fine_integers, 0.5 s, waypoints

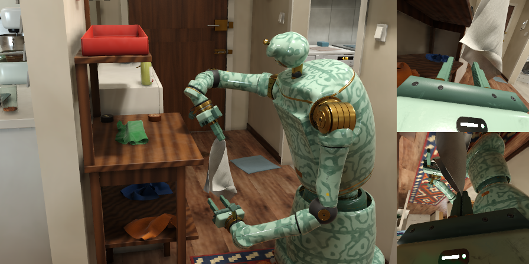R 465 -92 787, -43 34 -84, -63 -78 1, 2. L 501 -8 556, 28 -93 25, -96 -29 0, 44. Base. Camera 848 1419 1324, -18 -93 -31, -98 19 0
46498,-9197,78652,-26790,9542,8042,190,50052,-790,55586,12055,-8920,15520,4383,0,0,0

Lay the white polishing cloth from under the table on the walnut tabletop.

46504,-9198,78648,-26784,9558,8044,111,52429,-6210,57279,12075,-8928,15508,4383,-2,-11,-5
